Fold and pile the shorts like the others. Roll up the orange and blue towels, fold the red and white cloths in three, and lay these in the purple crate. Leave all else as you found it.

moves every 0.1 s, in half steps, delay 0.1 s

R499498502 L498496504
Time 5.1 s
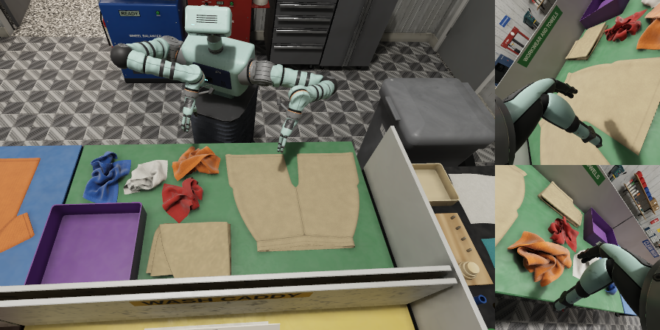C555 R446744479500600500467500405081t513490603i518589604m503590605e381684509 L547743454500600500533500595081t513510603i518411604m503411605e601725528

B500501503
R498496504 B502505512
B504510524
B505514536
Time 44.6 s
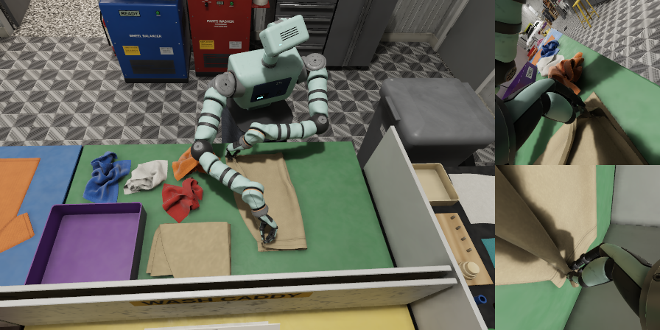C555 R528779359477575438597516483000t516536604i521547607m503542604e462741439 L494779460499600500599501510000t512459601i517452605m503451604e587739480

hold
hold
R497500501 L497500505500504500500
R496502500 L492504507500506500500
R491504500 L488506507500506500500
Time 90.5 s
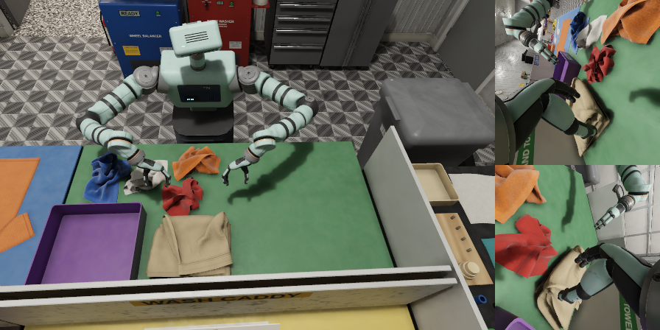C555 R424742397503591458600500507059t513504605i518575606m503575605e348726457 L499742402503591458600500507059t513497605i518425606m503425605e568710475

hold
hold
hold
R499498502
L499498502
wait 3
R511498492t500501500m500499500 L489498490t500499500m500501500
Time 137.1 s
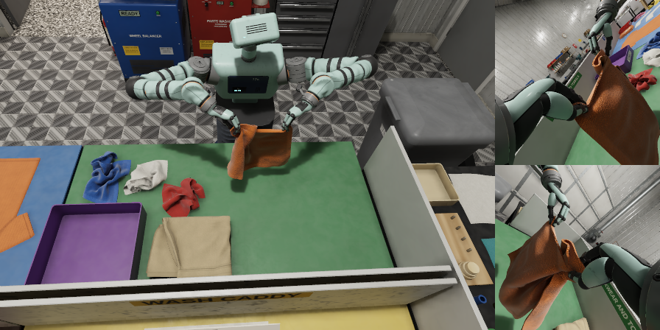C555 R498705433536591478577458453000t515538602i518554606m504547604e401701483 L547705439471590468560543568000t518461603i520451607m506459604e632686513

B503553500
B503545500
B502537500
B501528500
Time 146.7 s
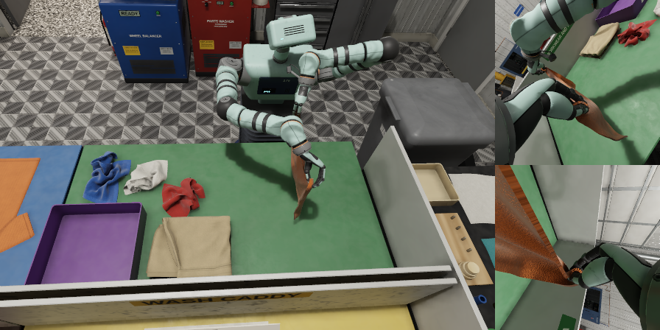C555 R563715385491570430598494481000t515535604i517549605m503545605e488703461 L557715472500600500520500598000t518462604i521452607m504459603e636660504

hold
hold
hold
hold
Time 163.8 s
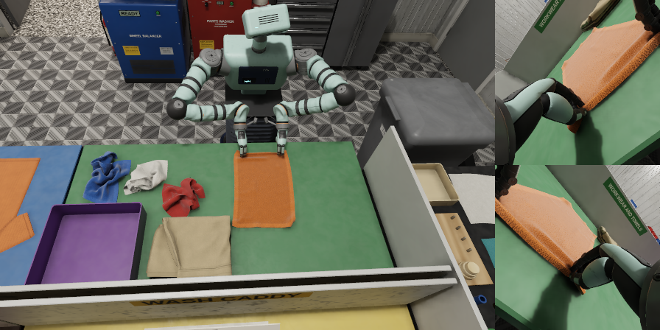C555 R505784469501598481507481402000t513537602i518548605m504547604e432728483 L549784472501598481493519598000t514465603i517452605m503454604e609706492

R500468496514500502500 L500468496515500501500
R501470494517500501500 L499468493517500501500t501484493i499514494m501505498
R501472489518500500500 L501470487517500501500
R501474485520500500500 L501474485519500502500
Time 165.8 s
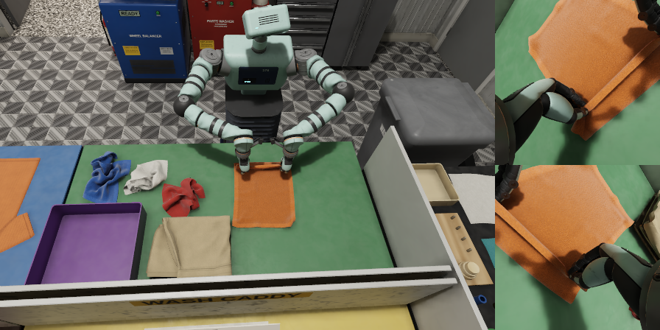C555 R507777444496585552506552415000t512539602i519543604m503547604e442720479 L551777446496585552494448585000t516465604i520454605m504456604e605704491

R501514489506500501500 L501512489507500499500
Rm501494498 L499504497
R499498502500500500500
hold
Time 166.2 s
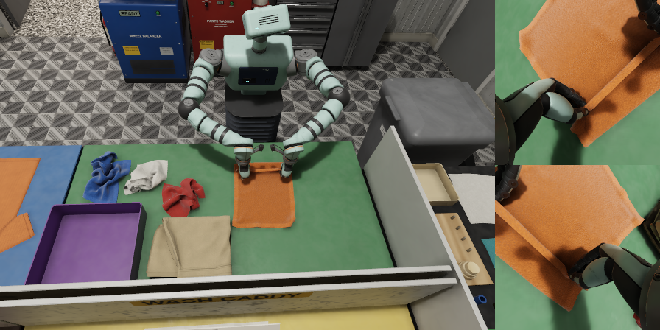C555 R507780441496582557506557418000t512539602i517543604m503547604e446722478 L551780444496582557494443582000t516465604i520454605m504456604e602707489

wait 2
R499498502
R497498501 L499498502
R496498503
hold
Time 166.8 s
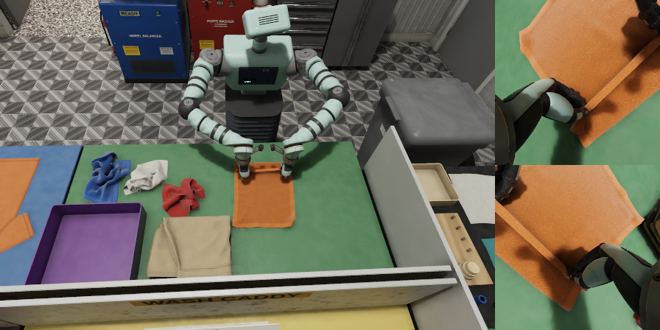C555 R507781441496582557506557418000t512539602i517543604m503547605e446722478 L551780444496582557494443582000t516465604i520454605m504456604e602707489

hold
R500496509498500499500 L500496509497500501500
R499496517494500499500 L499496517496500500500
R499496522491500500500 L499496522493500501500
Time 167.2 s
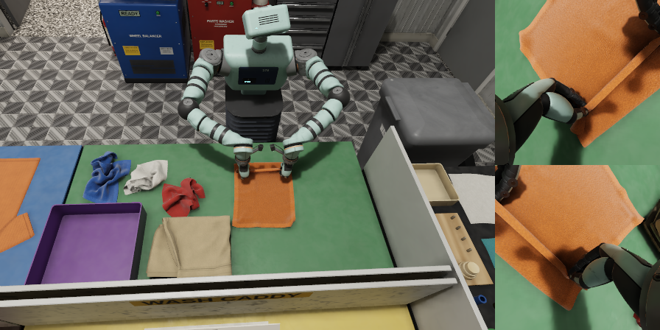C555 R507781441496582557506557418000t512539602i517543604m503547605e445722479 L551781444496583556494444582000t516465604i520454605m504456604e603707489

R498496523491500500500 L500496524491500500500e511488505
R499496522492500498500 L499496522492500498500
R500498520494500499500 L499496517494500499500
L499498513
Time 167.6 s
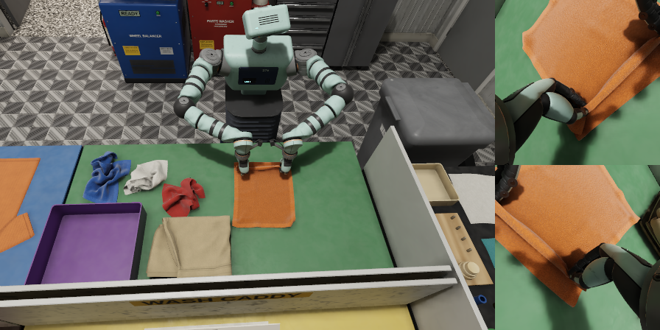C555 R506781445497586551506551414000t512539602i517543604m503547605e441722480 L550780448496586551494449586000t516465604i520454605m504456604e605704491

hold
R499496502
hold
hold
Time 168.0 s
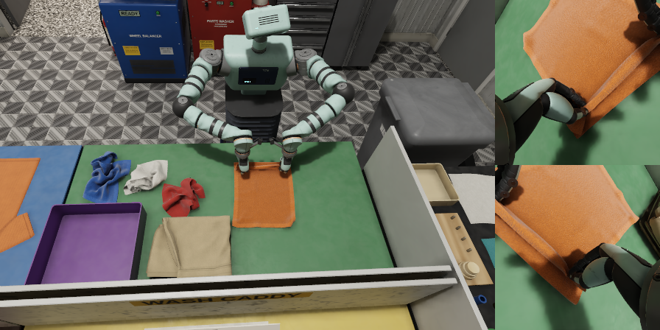C555 R506781447496587550506550414000t512539602i517543604m503547605e440721480 L550781449496586550494450586000t516465604i520454605m504456604e606703491

hold
R500494500494500499500t503512495i500492497 L502494501492500498500t499485494i497512495m500503499
R500492500487500499500t502503499i500498499m500498499 L501492498486500498500t498493497i497506497m500499500
R500492500487500499500t501492502i500505501m500503500 L500492500487500499500t497504500i498498499m500494501
R500496500491500500500t500491502i500506501 L500494500491500500500t498506501i499497500m500495502
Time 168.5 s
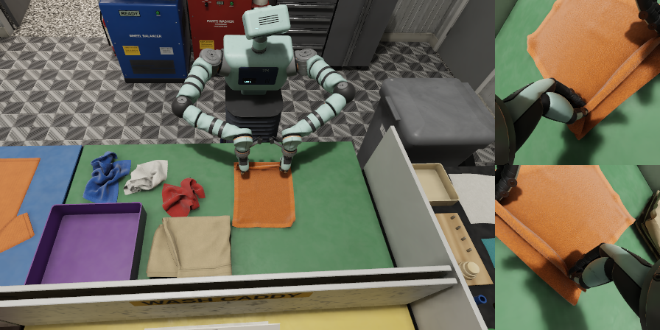C555 R506780446497588547506547412000t512538602i518544604m503547605e439721480 L550780449497588547494453588000t515465604i519454605m504456604e607702492

R500498500494500499500t500486502i500510501m500506500 L500496500493500501500t498511501i500493500m500491502
R500496500494500499500t500493501i500507501m500503500 L500496500496500500500t499507501i500495501m500495501
R500496500496500500500t500493500i500511500m500506499 L500496500496500500500t500507500i500494500m500494500
R500496500496500500500t500498500i500507500m501503499 L500496500t500502500i500498500m500498500
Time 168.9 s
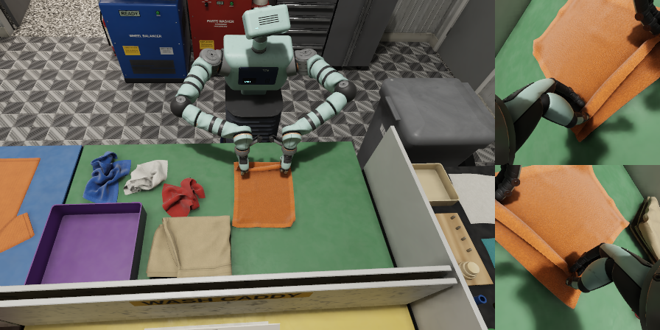C555 R506780445497591541506541409014t513526605i518551605m503554606e438721480 L550780448497591541494459591014t513474604i518447605m504447606e608702492

R500496500t500495500i499510500m501505499 L500496500496500498500t500504500i500496500m500496500
R500496500498500499500i499508500 L500496500496500498500t500502500i500498500m500498500
R499496502494500499500t500495500i499510500m500504500 L499498502494500499500t500505500i500495500m500495500
R498496504491500500500t500496500m501503500 L499496502491500500500t500502500i500498500m500498500
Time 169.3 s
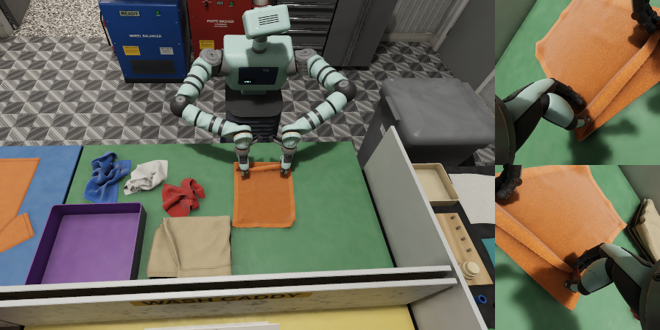C555 R506780445497592538506539408026t513522604i518560605m503561605e438721481 L550780448498592538493462592022t513478604i518443605m504443606e608701492

R500496504491500500500t500495500i500508500m501503499 L501496503491500500500t500505500i500495500m500495500
R501496503491500500500t500495500i500507500m501502499 L500496504491500500500t500502500i500498500m500498500
R501498503492500498500t500495500i500507500m501501499 L500496504494500499500t500506500i500495500m500495500
R499498502494500499500t500495500i499507500m501501500 L500498504494500499500t500502500i500498500m500498500
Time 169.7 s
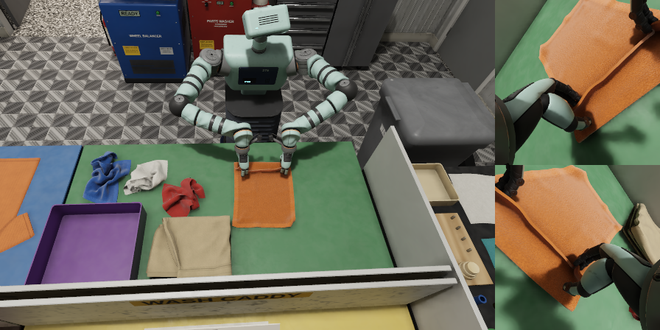C555 R507780445497595532506532406038t512517604i518567605m504568605e437721481 L550779448498595532493468595030t512482604i518439605m504439606e609701493

R498496504494500499500t500496500m501501500 L501498503494500499500t500506500i500495500m500495500
Rt500495500i499505500m500503500 L501496503496500500500t500502500i500499500m500498500
R501498503496500500500m500504500 L499496502496500500500t500506500i500494500m500494500
R501498503496500500500t500496500m500505500 L499498502496500500500t500502500i500498500m500498500
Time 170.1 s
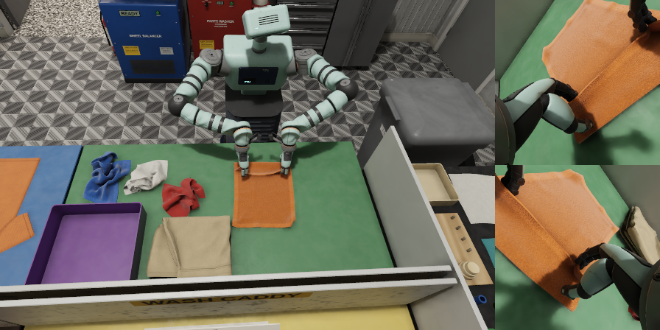C555 R506780445498596528507528404048t512512604i517574605m504569605e435721481 L550780448498596528493472596039t512487604i518435605m504434606e609700493

R500498504496500500500t501496500i500501500m500505500 L500498504496500500500t500506500i500494500m500494500
R499496502t501496500m499505500 L500498504496500498500t500502500i500499500m500499500
R499496502496500498500t500496500i501499501m499502501 L499496502496500498500t501506500i500494500m500494500
Rt500496500i501500501 L499496502t501502500i500498500m500498500
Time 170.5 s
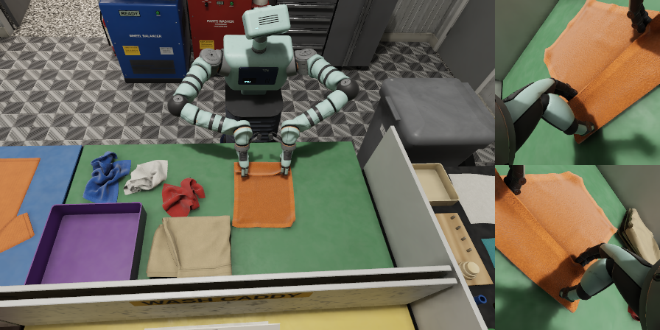C555 R506780445498597525507525403056t513507605i517576605m504575605e435721481 L550780448498597525493475597049t512491604i518430606m504430606e610700493

R501498503497500501500t500496500i500501500m500501500 L501496503497500501500t500506500i500494500m500494500
R501496503497500501500t500496500m500502500 Lt500503500i500498500m500498500
R501496503497500501500t500496500i500503500m500503500 L501498503496500500500t500507500i500494500m500494500
Lt500503500i500498500m500498500
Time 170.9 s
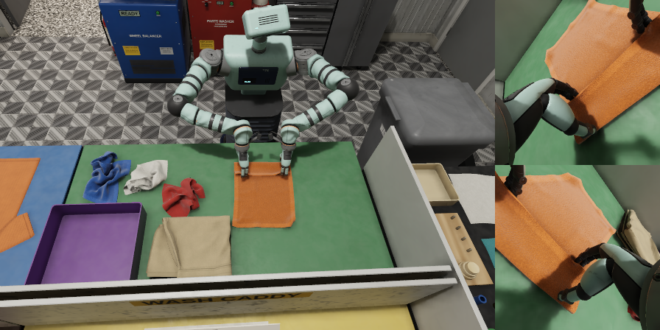C555 R506780445498597523507523403062t513502605i517577605m503577605e435721482 L551780448498597523493477597058t513496604i518425606m504425606e610700494

R498498504498500499500t500496500i500504500m500504500 Lt500506500i500494500m500494500
R498498504496500498500i500502500 L499496502498500499500t500503500i500497500m500497500
Rt500495500i500504500m500505500 Lt500506500i500494500m500494500
Lt500504500
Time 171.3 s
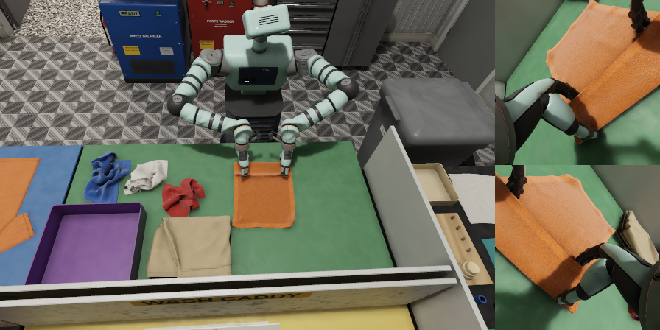C555 R506780445499598521507521403071t513498605i518581605m503581605e434721482 L550780448498598521493479597070t513502605i518419606m503420606e610700494

hold
hold
hold
R501496498497500501500t500499500i500501500m500501500 L500498500497500501500t500501500i500499500m500499500
R500498496t500498500i500502500m500502500 L500498496t500502499i500498499m500498499
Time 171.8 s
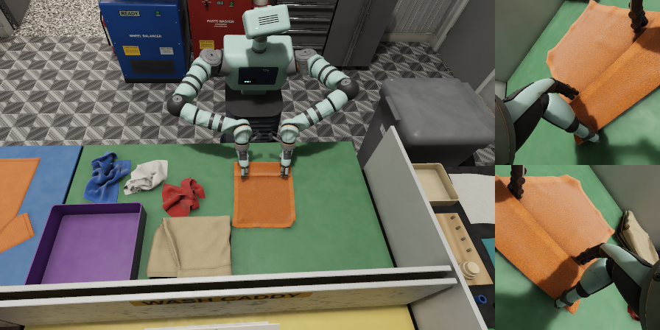C555 R506780445499598521507521403078t513494605i518584605m503584605e434721482 L550780448499598521493479597078t512506605i518415606m503416606e610700494

R501498494 L501500494498500499500t500502500
R501498494t500498500i500502500m500503500 L500500496t500502499i500497499m500497499
R500498496498500499500 L500498496m500498500
R500500496 L500498496
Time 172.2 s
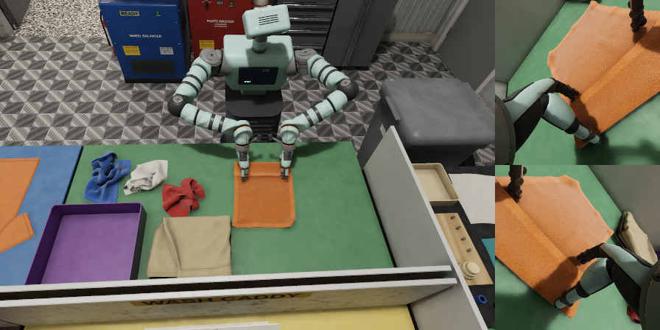C555 R506780443498598520507520402081t512492604i518586605m503587605e435722482 L551780446499598520493480598080t512508604i518416606m503414605e610701493

R501500498500500500500 L501500498
R501502503503500499500 L499502502502500501500
R500502504504500500500 L498502504504500502500
R500502504 L500502504504500500500
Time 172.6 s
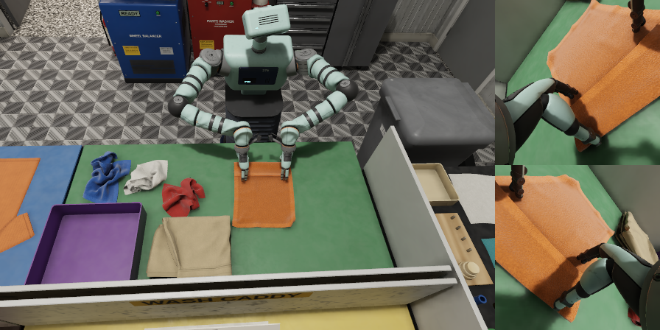C555 R507781443499598521507521402081t512491604i518586605m503588605e435722482 L551781445498598521493479598081t512509603i518414605m503412605e609701493

R498500508 L500502509500500500500
R499500513498500499500m500499500 L500500513
R499498515497500501500 L499498517498500499500
R499498515497500501500i500501500 L499498515496500498500t500500501i499500500m500501501
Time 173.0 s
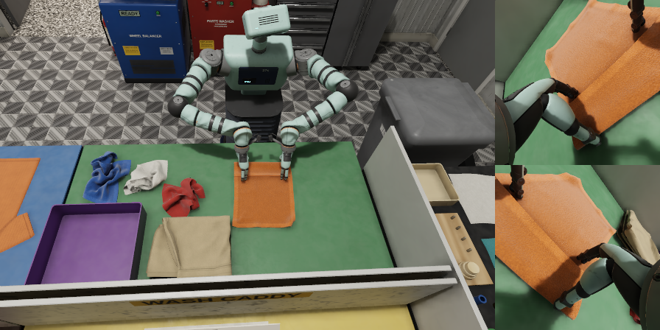C555 R506782444499598521507521403081t512491604i518586605m503588605e435723482 L551782447498598521493479597081t512509603i518413605m503412605e610702493

R499500515496500500500m501499500 L499498515496500500500
R499500515496500500500t500501500 L499500515496500500500m500502500
R499498515m500499500 L499500515
R498498514496500498500m500499500 L499498515498500499500t500499500m500502500
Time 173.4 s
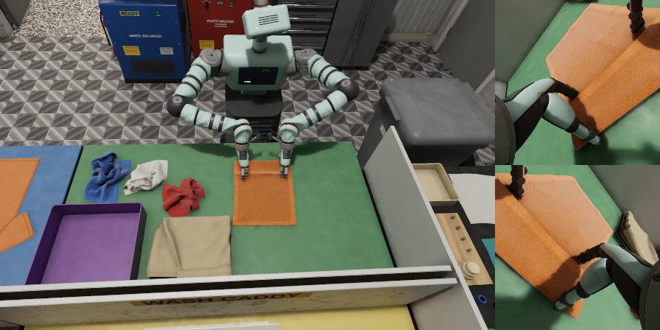C555 R506782447499598518507518402081t512492604i518586605m504587605e434723482 L550782450499598518493482598081t512509604i517414605m503412606e611701494

R498498514m500498500 L499498515496500500500m500502500
R499498515497500501500 L499500513
R500498509497500501500 L500500509
L500498504
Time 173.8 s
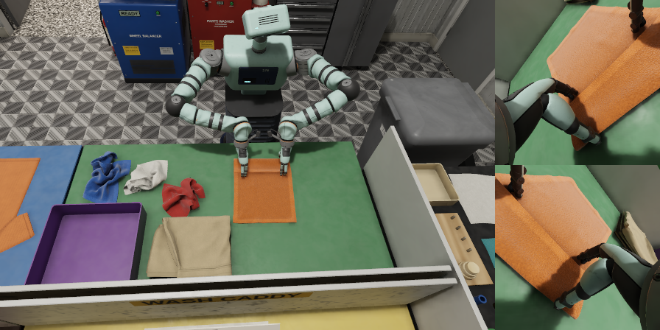C555 R506782449499599516507516402081t512492604i518586605m504586605e432723482 L550782452499599516493484599081t512507604i517414605m503414605e611701494

hold
hold
R500496500502500501500t500504501i500499500 L500496500t500497501i501501500
R501496498t500508502i500497501m500498500 L501496498503500499500t500492502i500502501m500502501
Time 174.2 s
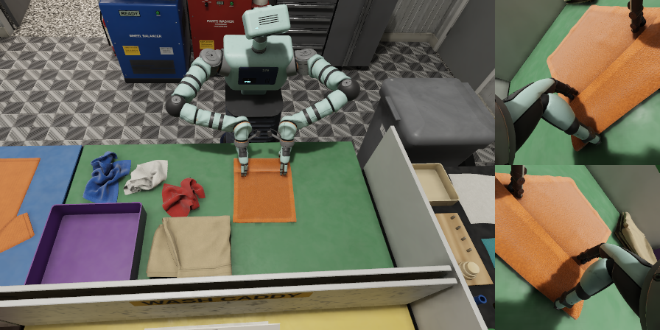C555 R506782449499599516507516401081t512493604i518586605m504586605e432723483 L550782452499599516493484598081t512507604i517414605m503415605e611701494

R500496496503500499500t500504500i500499500 L500496496504500500500t500496500i500501500m500502500
R500496496504500500500t500504500i500496500m500495500 L500496496t500496500i500505500m500505500
R500496496504500500500i500498499m500495500 L500496496504500502500
R502496496504500500500t500504500i500498499m500495500 L502496496504500500500t500497500i500504500m500505500
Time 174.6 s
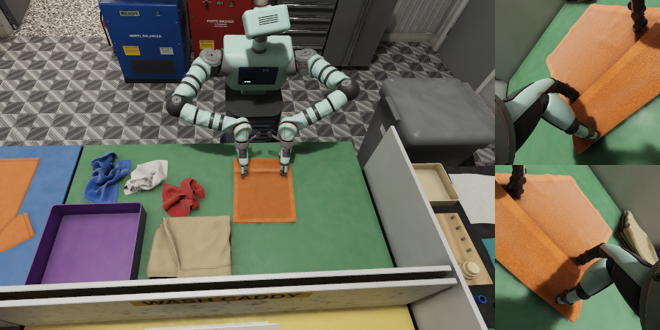C555 R506782448499598519507519402070t513499605i518580607m504582605e433723482 L550782451499598518493482598070t513501605i517418606m503418605e611701494

R499496497504500500500t500504500i500496498m500495500 L502496496504500500500t500496500i500504500m500505500
R499496497504500500500t500501500i500504499m500499500 L499496497504500500500i500504500m500505500
R500496496504500500500t500506500i500503499m500498500 L500496496504500500500t500496500i500504500m500505500
R500496496504500500500t500504500i500503499m500495500 L500496496504500500500t500497500i500504500m500505500
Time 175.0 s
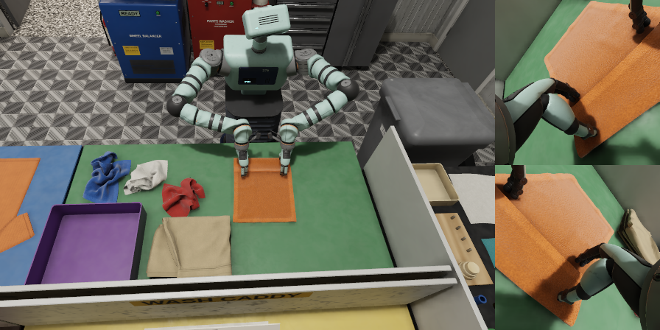C555 R506782447499598522507522403064t513502605i517580607m504578605e434722482 L550782450499598522493478597061t513498605i517423606m504424605e610701494

R500496496506500501500i500494499 L500496496506500501500t500496500i500504500m500505500
R500496496506500501500t500503500i500492499m500495500 L500496496506500501500i500504500m500505500e491500496
R502496496506500501500t500503500i500491499m500495500 L500496496506500501500t500497500i500504500m500504500e491500496
R502496496506500501500t500503500i500490500m500495500 L500496496506500501500t500497500i500504500m500505500e493502497
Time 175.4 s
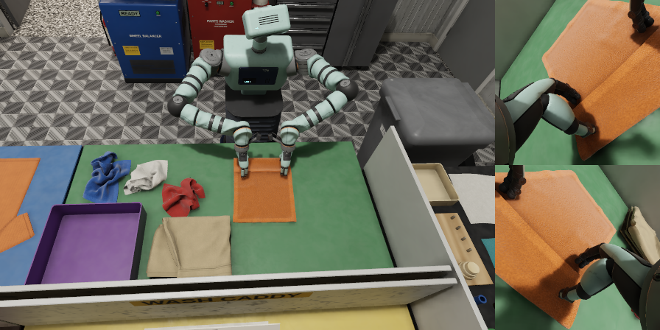C555 R506782446498596527507527404054t513507605i517574605m504572605e435722482 L550782449498596526494473596052t513494605i517428606m504430605e609701493

Rt500503500i500495500m500495500 Lt500496500i500504500m500504500
R500498500497500501500t500506500i500495500m500495500 L502498501498500499500t500494500i500504500m500505500
R500500500496500500500t500504500i500495500m500495500 L502500501496500500500t500496500i500505500m500504500
R500500500494500499500t500504500i500495500m500495500 L500500500494500499500t500496500i500505500m500505500
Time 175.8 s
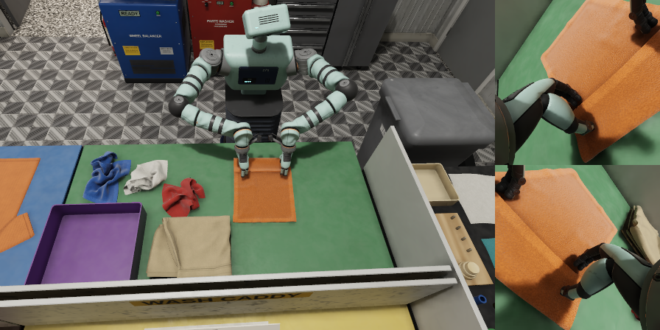C555 R507782445498596528507528404042t513511605i517566605m504566605e436722481 L550782448498596528494472596042t513489605i517433606m504436605e609701493

R499500502494500499500t500504500i500495500m500495500 L500500500494500499500t500496500i500505500m500504500
R499500502494500499500t500504500i500495500m500495500 L499500502494500499500t500496500i500506500m500505500
R499500502494500499500t500505500i500495500m500495500 L499500502494500499500t500495500i500506500m500504500
R499500502494500499500t500505500i500495500m500495500 L499500502494500499500t500495500i500506500m500505500
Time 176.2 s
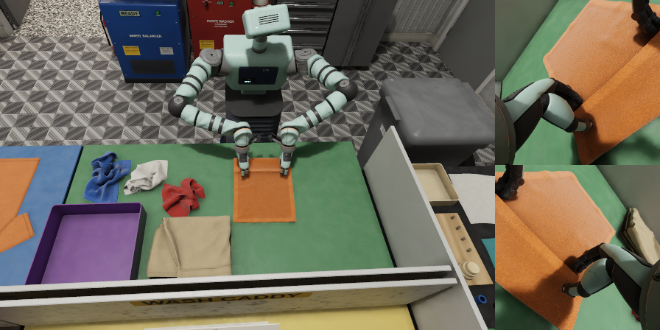C555 R507783445499597523507523403031t513516605i517559605m504560605e435723482 L550782448498597523493477597031t513484605i517440606m504441605e609701493

R499498502491500500500t500505500i500496500m500495500 L501500503491500500500t500495500i500505500m500504500
R500498500489500499500t500505500i500495500m499495500 L501498503489500499500t500495500i500505500m500505500
R501498503t500506500 L499498502t500494500
R500498504500500500500t500506500i500496500m500496500 L499498502500500500500t500494500i500504500m500504500
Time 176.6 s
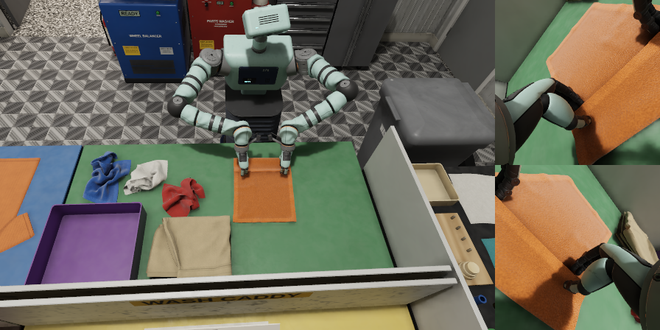C555 R506783444499599517507517402019t513522605i517553605m503554605e434723482 L550783447499598517493483598019t513479605i517446606m504447606e610701493

R499498502502500501500t500506500 Lt500494500
R501498503504500502500t500504499i500497499 L501498503503500499500t500496499i500504499m500502499
R501498503504500500500t500508498i500494498m500497499 L501498503504500500500t500492498i500507498m500504499
R499498502504500500500t500505500i500495500m500495500 L499498502504500500500t501489496i500509497m500505498
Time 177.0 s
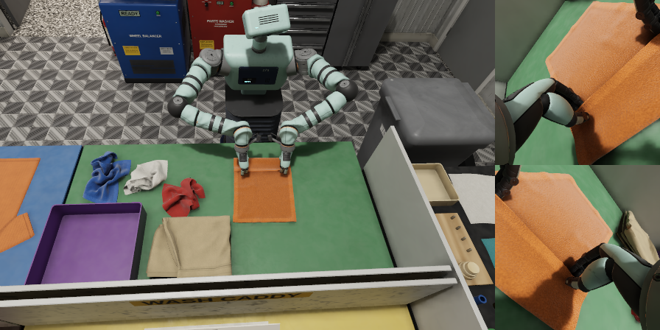C555 R506783445498598519507519402010t513528605i517550605m504551605e434723482 L550783447499598519493481598010t513473605i517450605m504450605e609701493

R499498502506500501500i500498501 L498498504506500501500m500504499
R501498503506500501500t500503500i500497500m500495500 L499496502506500501500
Rt500505500i500494500m500495500
Rt500506500m500494500 L501498503502500501500
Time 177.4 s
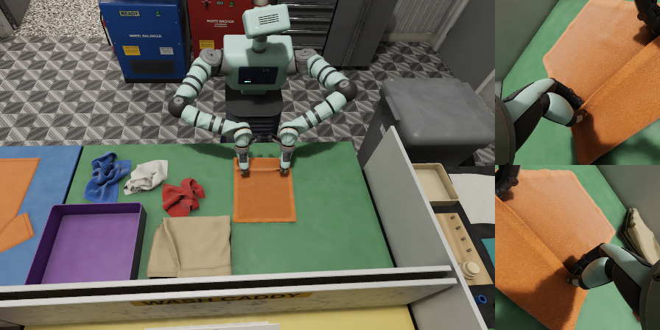C555 R507783445498597523507523403002t513531605i517547606m504545606e435723482 L550783447499597523493477597001t513468603i518455604m504454604e609702493

Rt500507500i500493499m500494500
Rt500509499i500492498m500494499 Lm500501500
Rt500507498m500498499
Rt501512496i499491497m500496498
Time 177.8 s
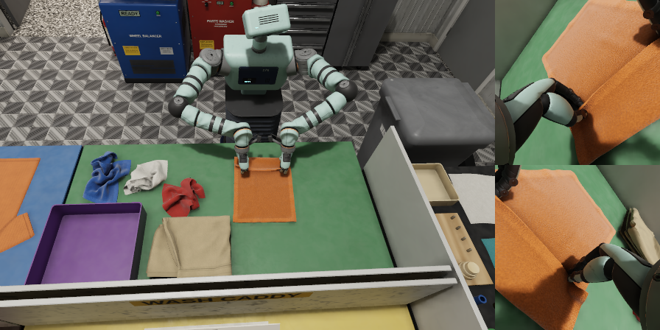C555 R507783445498597523507523403000t512535606i518542605m503540606e435723482 L550783448498597524493476597001t513468603i518455604m504454604e609702493

Rt502517494i498490495m501495497
R499496502t502516495i498491496
hold
Rm500495498
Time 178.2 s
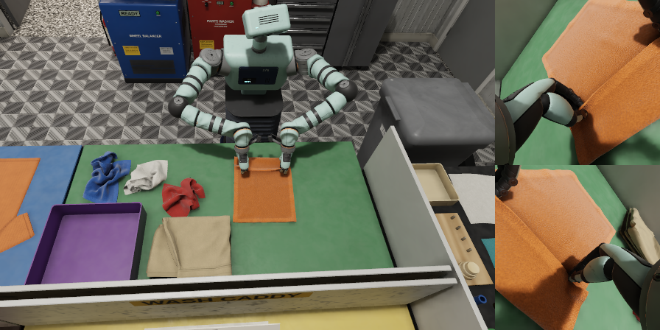C555 R506783445498597523507523403000t511535606i515541605m504539605e435723482 L550783448498597524493476597000t513468603i518455604m504454604e609702493

hold
hold
R500488504504500500500 L500488504503500499500
R499478506509500500500 L499478506507500499500
R498474508511500501500 L500472509511500501500
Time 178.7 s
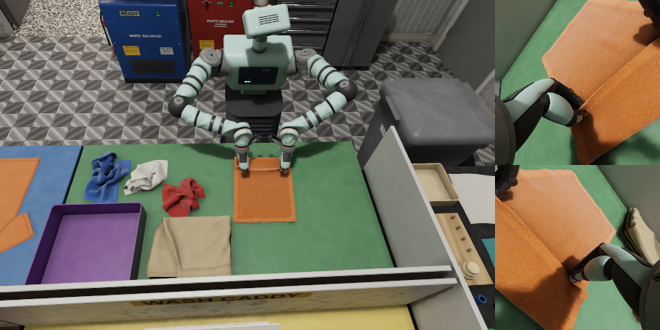C555 R506783445498597525507525403000t511536606i515542605m504539606e435723482 L550783448498597525493475597000t513468603i518455604m504454604e609701493

R499472511513500501500 L499472511513500501500
R500470513513500501500 L499470513513500501500
R499468515513500501500 L499468515513500501500
R499468522504500500500 L499468522504500500500
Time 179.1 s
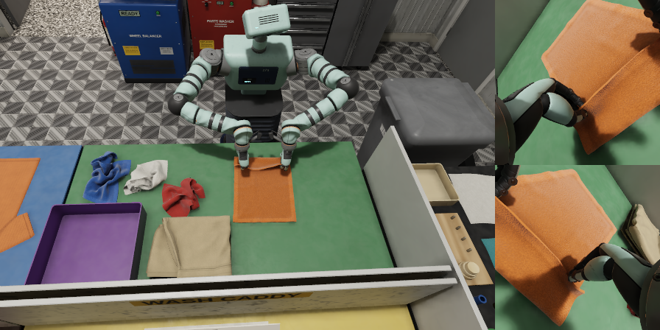C555 R506777447497594533506533406000t511536606i515542605m504539606e436719481 L550777450498594533494467594000t513468603i518455604m504455604e609698494

R498468528496500500500 L499468526496500500500
R498466532489500499500 L498468532491500500500
R498468537489500499500t501502499i503500500m499503499 L498468537489500499500
R497476539489500499500t501501499 L497476539489500499500
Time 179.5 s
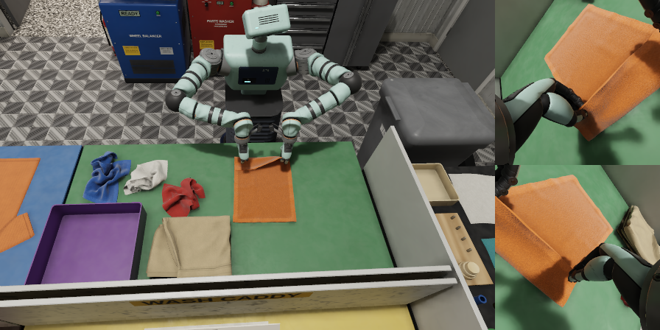C555 R506771452498595532506532405000t511536606i515542605m504539606e433714482 L550770455497595532494468595000t513468603i518455604m504455604e611693496

R498486537489500499500i502500500m499503500 L497486539489500499500
R498496537491500500500t501502498i500498499m500501500 L497496539490500498500
R497504539492500498500t501503498m500499500 L497504539492500498500
R497508539492500498500t501504498i500497499 L498510537491500500500
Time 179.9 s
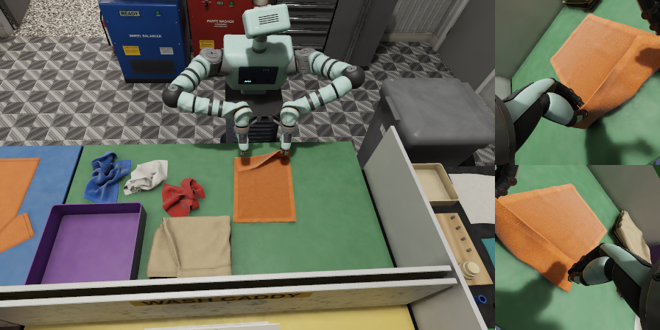C555 R505768459498597524506525403000t512535605i518543606m503542605e431710484 L549768462498597524494475597000t513467603i518455604m504454604e613689499

R499512535491500500500t501505498i500497499 L499512535492500498500
R499514530t501505499 L499512530
R499514526500500500500 L497514525
R498514519504500500500 L498514519502500501500
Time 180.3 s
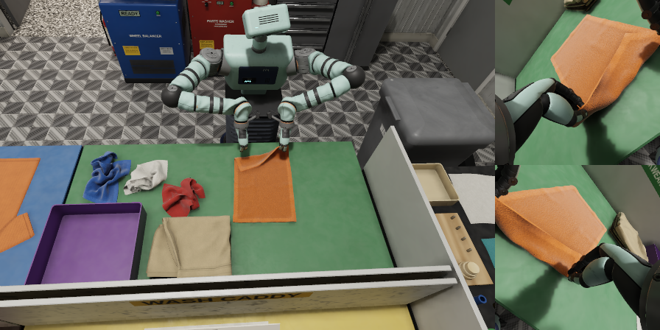C555 R505771467499598518507518402000t512536604i518543605m503541605e430711484 L549771470499598518493482598000t513467603i518455604m504454604e613689499

R498512514 L499512515504500500500
R500506509t501504498 L500506509
R500500504502500501500 L500500504502500501500
hold
